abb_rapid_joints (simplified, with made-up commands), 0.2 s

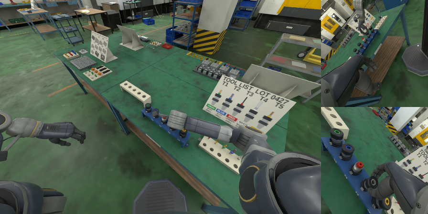R joints 39 53 -95 111 16 -98 88, 451 -120 144, 0 1 -100, 93 -38 0, 34, tips 15 22 124, 24 71 125, 6 71 125, -10 43 56, -22 42 51. L joints 94 61 -71 96 99 -101 -73, 340 373 225, 0 0 -100, -25 97 0, 40, tips 15 -19 124, 24 -74 125, 7 -74 125, -10 -40 66, -21 -39 60. Torso joints 705. Base. Camera 109 -6 712, 64 -6 -77, -9 -100 0
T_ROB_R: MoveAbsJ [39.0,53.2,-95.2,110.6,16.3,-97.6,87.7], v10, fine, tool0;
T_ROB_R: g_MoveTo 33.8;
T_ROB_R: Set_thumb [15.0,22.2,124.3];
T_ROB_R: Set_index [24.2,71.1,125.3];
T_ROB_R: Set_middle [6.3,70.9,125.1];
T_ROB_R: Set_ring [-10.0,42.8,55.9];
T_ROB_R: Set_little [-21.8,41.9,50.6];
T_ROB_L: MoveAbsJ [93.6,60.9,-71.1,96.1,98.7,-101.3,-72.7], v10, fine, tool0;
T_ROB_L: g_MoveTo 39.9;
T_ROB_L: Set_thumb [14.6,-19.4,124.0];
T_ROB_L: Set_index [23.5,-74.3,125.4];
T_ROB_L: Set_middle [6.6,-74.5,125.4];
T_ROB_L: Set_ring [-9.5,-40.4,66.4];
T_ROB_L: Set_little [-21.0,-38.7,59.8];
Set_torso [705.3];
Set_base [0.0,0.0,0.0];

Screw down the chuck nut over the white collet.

T_ROB_R: MoveAbsJ [31.8,51.0,-90.4,106.4,14.7,-108.0,97.9], v150, fine, tool0;
T_ROB_R: g_MoveTo 18.5;
T_ROB_R: Set_thumb [18.3,46.3,117.3];
T_ROB_R: Set_index [22.4,58.8,122.5];
T_ROB_R: Set_middle [6.3,58.9,121.1];
T_ROB_R: Set_ring [-10.5,42.4,56.2];
T_ROB_R: Set_little [-21.4,41.9,50.5];
T_ROB_L: MoveAbsJ [93.7,60.8,-71.1,96.2,98.7,-101.3,-72.7], v10, fine, tool0;
T_ROB_L: g_MoveTo 40.2;
T_ROB_L: Set_thumb [14.7,-19.0,124.0];
T_ROB_L: Set_index [23.6,-73.9,125.4];
T_ROB_L: Set_middle [6.7,-74.4,125.4];
T_ROB_L: Set_ring [-9.6,-40.5,65.9];
T_ROB_L: Set_little [-21.3,-39.1,59.4];
Set_base [0.1,-0.1,0.0];
